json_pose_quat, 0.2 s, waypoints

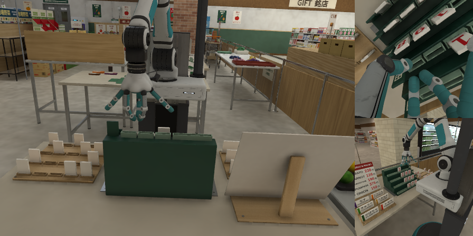R 552 -56 234, 0 1 -100, 100 -1 0, 18, tips 0 -17 147, 113 -37 129, 10 13 147, -10 14 147, -111 -36 131. Base. Camera 1388 75 531, -94 1 -34, -1 100 4
{"arm": {"position": [0.552, -0.056, 0.234], "rotation": [0.003, -0.711, -0.703, -0.001], "gripper": 0.018, "thumb": [0.000, -0.017, 0.147], "index": [0.113, -0.037, 0.129], "middle": [0.010, 0.013, 0.147], "ring": [-0.010, 0.014, 0.147], "little": [-0.111, -0.036, 0.131]}, "base": [0.000, 0.000, 0.000]}

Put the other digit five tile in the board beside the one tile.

{"arm": {"position": [0.536, -0.106, 0.219], "rotation": [0.001, -0.711, -0.703, 0.002], "index": [0.112, -0.036, 0.129], "little": [-0.113, -0.036, 0.129]}}
